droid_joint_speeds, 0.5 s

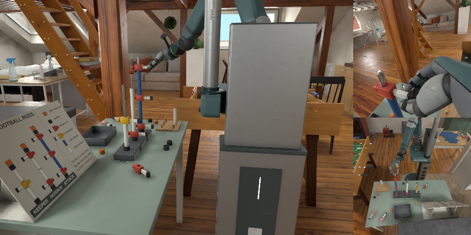R joints -57 13 131 -25 65, 332 484 381, -14 77 -62, 98 19 0, 15, tips 16 31 124, 21 61 125, 4 62 125. Torso joints 696. Base. Camera -954 154 504, 95 15 -28, 15 -99 0

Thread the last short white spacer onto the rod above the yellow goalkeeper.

[0.06, -0.11, 0.15, -0.04, 0.00, 0.85, -0.001, -0.001, 0.004, 0.000, 0.006, 0.002, 0.000, 0.002, 0.002, 0.000, 0.000, 0.000, 0.000]
